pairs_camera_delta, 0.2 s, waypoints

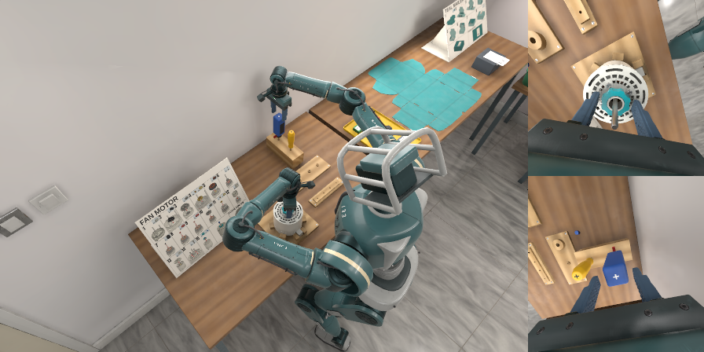R 66 -273 1568, 3 58 82, -64 -61 46, 58. L 97 128 1406, 3 58 82, 3 82 -58, 57. Base. Camera 2147, -4 -57 -82

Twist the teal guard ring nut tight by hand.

R: position x=+0 y=+0 z=-1 rotation rx=+0.1 ry=+0.2 rz=-0.2 | L: position x=+0 y=+0 z=+0 rotation rx=-0.1 ry=-1.7 rz=-2.4 grip=-16 | base forward=+0 left=+0 turn_left=+0.0
